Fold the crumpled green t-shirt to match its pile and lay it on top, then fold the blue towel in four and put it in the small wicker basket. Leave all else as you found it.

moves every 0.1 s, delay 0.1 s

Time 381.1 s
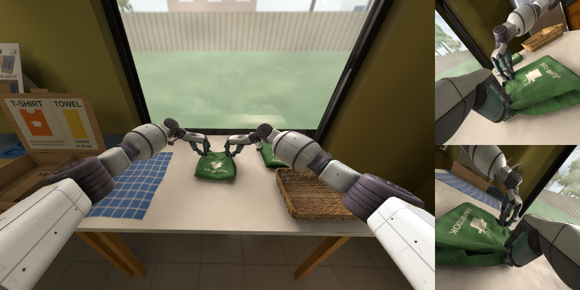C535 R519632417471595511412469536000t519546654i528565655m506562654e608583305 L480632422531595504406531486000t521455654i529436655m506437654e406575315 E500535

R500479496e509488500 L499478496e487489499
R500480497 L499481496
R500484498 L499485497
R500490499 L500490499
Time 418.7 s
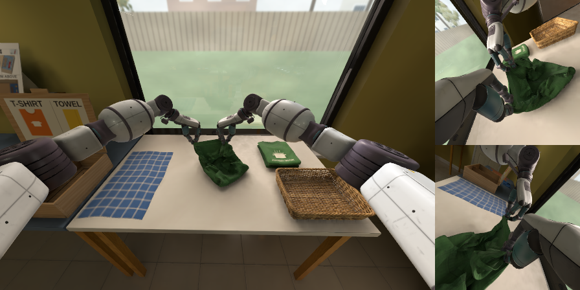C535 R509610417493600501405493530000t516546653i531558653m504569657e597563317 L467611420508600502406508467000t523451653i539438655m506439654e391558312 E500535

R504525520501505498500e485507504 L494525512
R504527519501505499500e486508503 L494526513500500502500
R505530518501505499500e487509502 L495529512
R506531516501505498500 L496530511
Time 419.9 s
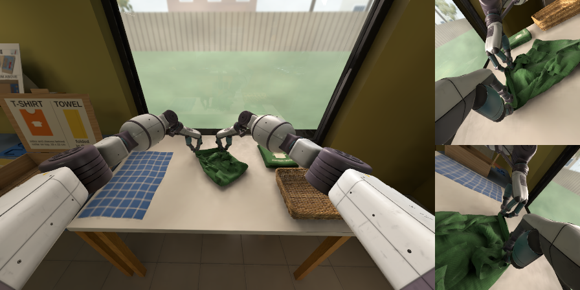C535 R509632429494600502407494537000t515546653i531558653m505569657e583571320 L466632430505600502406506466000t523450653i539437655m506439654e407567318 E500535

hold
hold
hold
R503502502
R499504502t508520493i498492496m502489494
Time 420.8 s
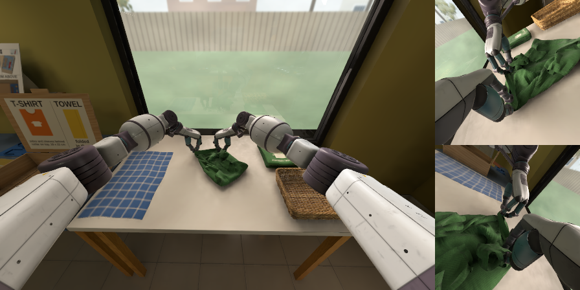C535 R507634429495600502408494538022t521537653i530578655m506579655e581572320 L465633430505600502406505466000t523451653i539438655m506439654e407567317 E500535

R500501500t502484500i499513499m500514499
Rt502489500i500504500m500509499
Rt501494500i500500501m500501500
Rt499504500i501500500m500501500
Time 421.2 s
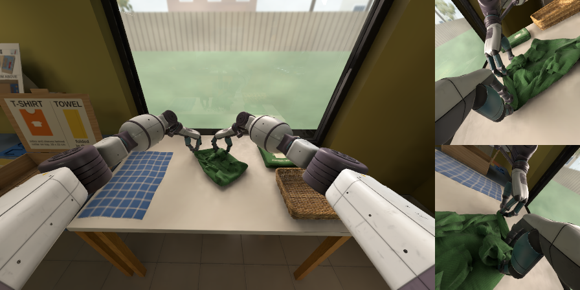C535 R507634429495600502408495539050t523521653i530590655m506593654e581572320 L465633430505600502406505467000t523451653i539438655m506439654e407567317 E500535

Rt499514499i500496499m500498500
Rt500523497i500491498m500495500
Rt501527494i499486497m500492499
Rt501518496i499490498
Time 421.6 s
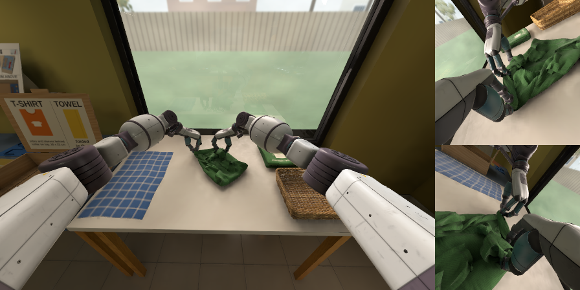C535 R507634429495600502408495539023t523541651i530581653m506588654e581572320 L465633430505600502406505467000t523451653i539438655m506439654e407567317 E500535

Rt500506499i500496499m500496499
Rt499496502i500501501m500498500
Rt499494503i500503502
Rt499494502m500499501
Rt500495502
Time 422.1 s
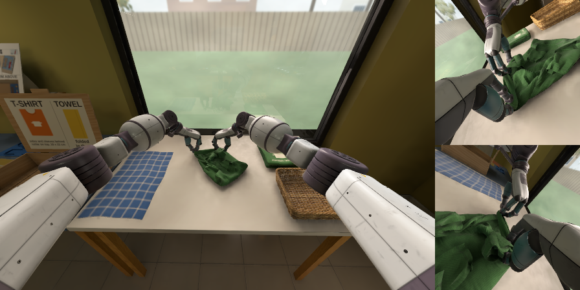C535 R507634429495600502408495539017t522545651i530579653m506585653e581572320 L465633430505600502406505467000t523451653i539438655m506439654e407567318 E500535

hold
R500498500t500497501i500501500
R501492501
R502484502
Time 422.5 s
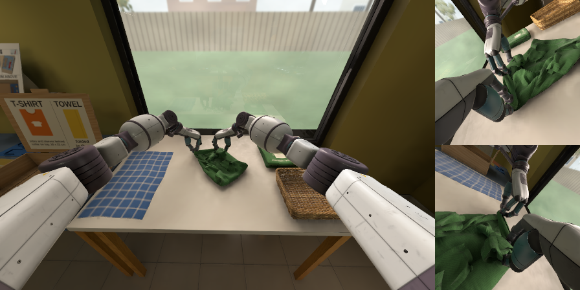C535 R507634429495600502408495539022t522540652i529580654m506585654e581572320 L465633430505600502406505467000t523451653i539438655m506439654e407567317 E500535

R502477502t500498500e504486503
R504475501
R509477499500500501500
R515481498t500495500i500502500m500498500
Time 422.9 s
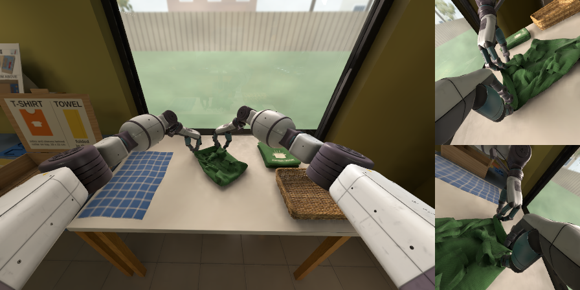C535 R508624430495600503408494539025t521538653i529581654m506584654e585566320 L465633430505600502406505467000t523451653i539438655m506439654e407567318 E500535

R522483497500500502500t500492500i500505500m500502500
R523486496501500502500t500491500i500507500m500504500
R522491496
R515494496500500501500
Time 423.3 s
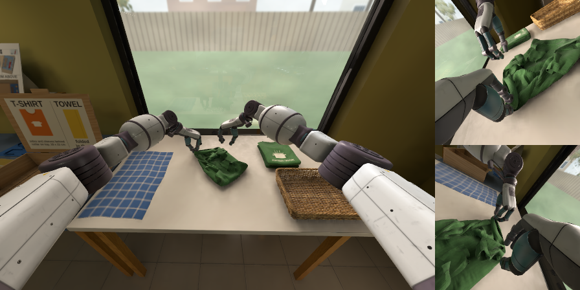C535 R517617428493600504408492539036t521530653i530587654m506587654e593565318 L465633430505600502406505467000t523451653i539438655m506439654e407567317 E500535

R507497498
hold
hold
hold
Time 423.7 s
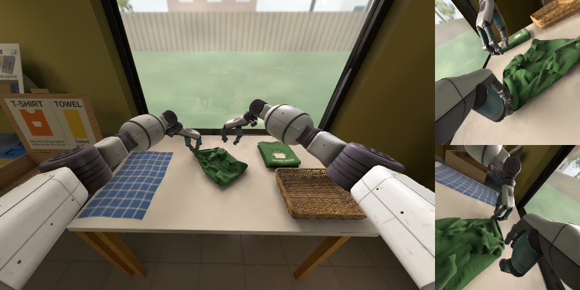C535 R520616428492600504408491539040t521528653i530588654m506588654e595565317 L465633430505600502406505467000t523451653i539438655m506439654e407567317 E500535

hold
hold
hold
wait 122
R494501496
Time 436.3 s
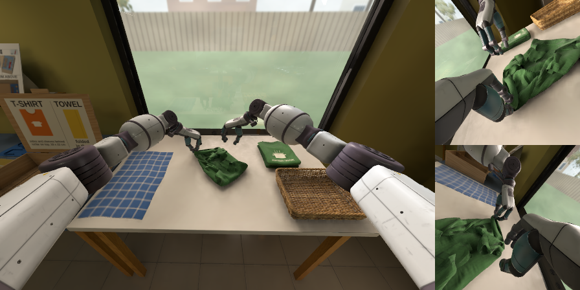C535 R520616428492600503408491539040t521528653i530588654m506588654e595565317 L465633430505600502406505467000t523451653i539438655m506439654e407567317 E500535

R488501492500499499500e502497500
R482502488499498499500
R478502485499498499500
R478506485499498498500
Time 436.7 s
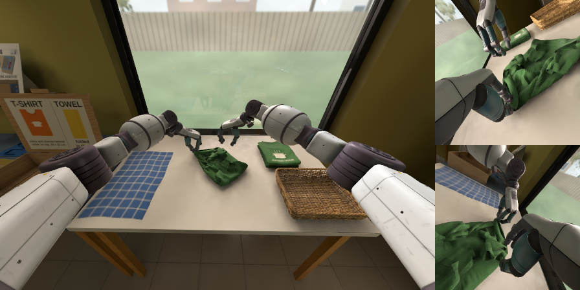C535 R513617423493600503407493537040t521528653i530588654m506588654e595565317 L465633430505600502406505467000t523451653i539438655m506439654e407567318 E500535

R481506488
R483506490499498498500
R486508491499498498500
R487509493499498498500
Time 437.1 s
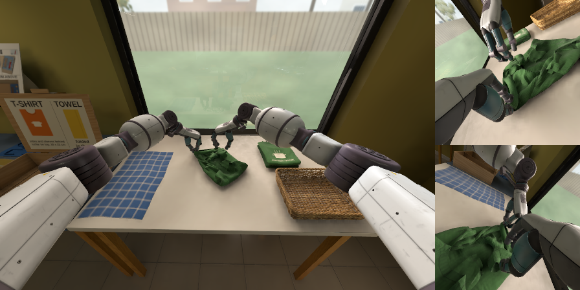C535 R506619419496600502406496535040t521528653i530588654m506588654e594566317 L465633430505600502406505467000t523451653i539438655m506439654e407567318 E500535

R490512494499498497500
R494512497
R497512499499499498500e495500502
R500512500e497501501 Le499497501
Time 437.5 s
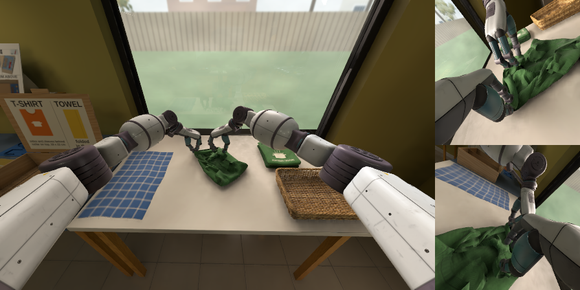C535 R502625416500600500405500533040t521528653i530588654m506588654e591567318 L465633430505600502406505467000t523451653i539438655m506439654e407567317 E500535

R500511500e498504499
R500510500e498505499
R500507500e499503499
R500505500
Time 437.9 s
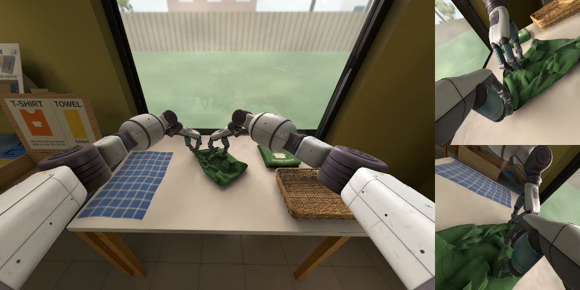C535 R502628417500600500405500533040t521528653i530588654m506588654e590569318 L465633430505600502406505467000t523451653i539438655m506439654e407566318 E500535

hold
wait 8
Ri500501500
Rt500503500i500498500m500497500
R501500500t500504500i500496500m500496500
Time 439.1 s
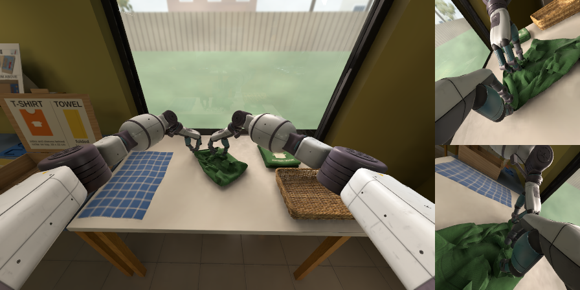C535 R502629417500600500405500532040t521528653i530589654m506588654e590569318 L465633430505600502406505467000t523451653i539438655m506439654e407566318 E500535

Rm500496500
Ri500496500m500496500
Rt500502500i500496500m500496500
Rm500496500
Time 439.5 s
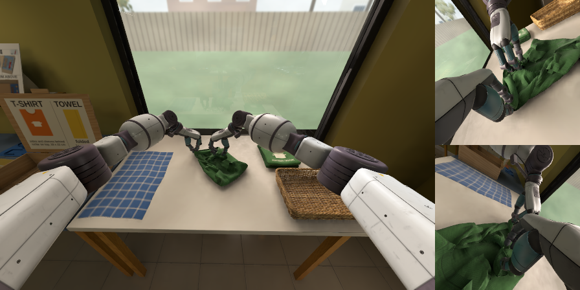C535 R503629417500600500405500532031t521532653i529584654m506583654e590569318 L465633430505600502406505467000t523451653i539438655m506439654e407566318 E500535

Rt500503500i500496500m500496500
Ri500496500m500496500
Rt500503500m500496500
Ri500496500m500496500
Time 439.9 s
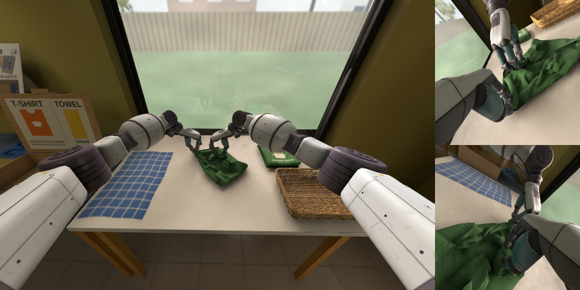C535 R503629417500600500405500532024t522534653i529579654m506578654e590569318 L465633430505600502406505467000t523451653i539438655m506439654e407566318 E500535

Rt500503500i500496500m500496500
Rt500503500m500496500
Rt500503500i500496500m500496500
Rt500503500i500496500m500495500
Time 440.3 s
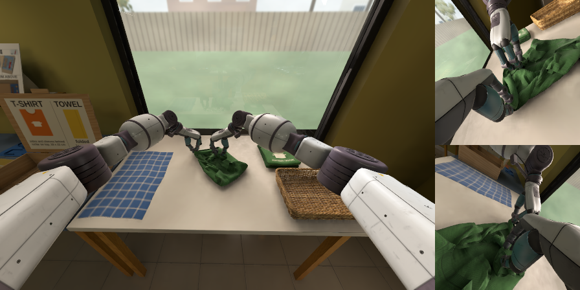C535 R503629417500600500405500532015t522538653i529574654m506573654e590569318 L465633430505600502406505467000t523451653i539438655m506439654e407566318 E500535

Rt499503500i500496500m500495500
Rt499503500i500496500m500495500
Rt500504500i500496500m500495500
Rt500504500i500495500m500495500
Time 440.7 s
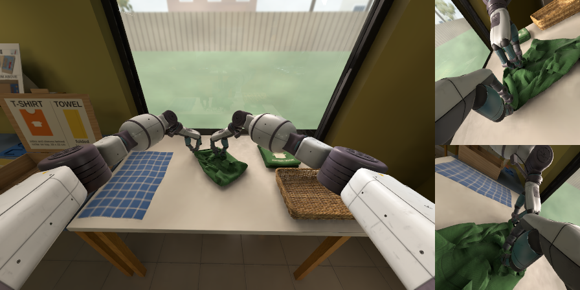C535 R503629417500600500405500532008t521541653i529570655m506567655e590569318 L465633430505600502406505467000t523451653i539439655m506439654e407566318 E500535

Rt500504500i500495500m500495500
Rt500505500i500495500m500494499
Rt500505500i500494499
Rt500505500i500495499
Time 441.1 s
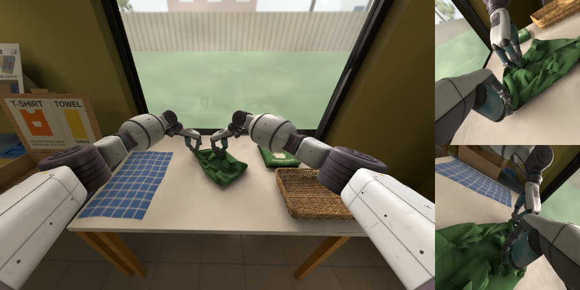C535 R503629417500600500405500532000t522544653i529565655m506563655e590569318 L465633430505600502406505467000t523451653i539439655m506439654e407566318 E500535

Rt500506500
Rt500504499i500499500
Rt501514496i500492497m500495498
Rt502523491i499485494m501492496
Rt503529489i499481492m501490495
hold
